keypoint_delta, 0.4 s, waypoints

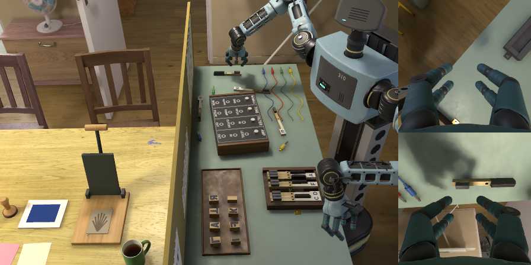R 146 1180 1852, 2 91 41, -100 -1 9, 42, tips 19 -29 131, 19 29 131, -19 29 131, -19 -29 131. L 409 1132 764, 27 92 -30, -77 2 -64, 42, tips 19 29 130, 19 -29 131, -19 -29 131, -19 29 131. Base. Camera 1264, -3 67 74, 100 4 0

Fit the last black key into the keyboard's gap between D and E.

R503541507508499500499501501t500500500i500500500m500500500r500500500 L500500500496500497503500503t500500500i500500500m500500500r500500500 B500500500
